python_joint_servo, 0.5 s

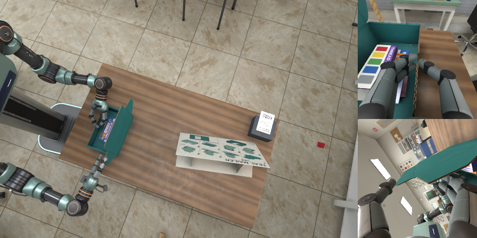R joints 30 19 69 103 -87 126, 602 -156 220, 17 98 -6, -44 2 -90, 91, tips 0 -54 146, 12 54 146, -12 54 147. L joints 8 -4 93 57 -97 7, 456 12 62, -3 -87 -50, -100 5 -2, 0, tips 0 10 146, 12 -8 147, -12 -8 147. Torso joints 710. Base. Camera 967 -157 1327, -6 24 -97, 97 24 -1
right.servo_j([0.518, 0.328, 1.207, 1.791, -1.525, 2.194])
right.gripper.move(0.091)
right.move_thumb(0.000, -0.054, 0.146)
right.move_index(0.012, 0.054, 0.146)
right.move_middle(-0.012, 0.054, 0.147)
left.servo_j([0.143, -0.066, 1.624, 0.999, -1.701, 0.124])
left.gripper.move(0.000)
left.move_thumb(0.000, 0.010, 0.146)
left.move_index(0.012, -0.008, 0.147)
left.move_middle(-0.012, -0.008, 0.147)
torso.move(0.710)
base.move(0.000, 0.000, 0.000)

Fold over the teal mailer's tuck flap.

right.servo_j([0.493, 0.265, 1.276, 1.714, -1.463, 2.244])
right.move_middle(-0.012, 0.053, 0.146)
left.servo_j([0.147, -0.064, 1.580, 0.997, -1.680, 0.091])
left.move_thumb(0.000, -0.024, 0.124)
left.move_index(0.012, 0.018, 0.132)
left.move_middle(-0.012, 0.015, 0.133)
